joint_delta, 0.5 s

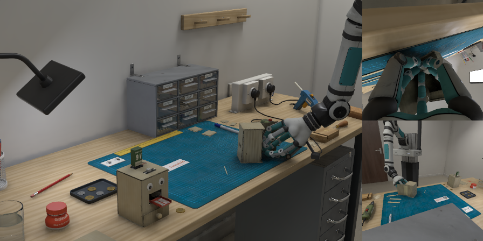R joints -18 64 102 -72 -46 12, 545 341 34, 15 77 -62, 3 62 78, 25, tips 0 -20 145, 13 -4 146, 14 15 145, -14 15 145, -13 -4 146. Torso joints 749. Camera -949 709 618, 95 -6 -31, -6 -100 1

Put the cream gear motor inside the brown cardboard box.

R499500500502500499504t500498500i502499500m501501500r499501500l498499500
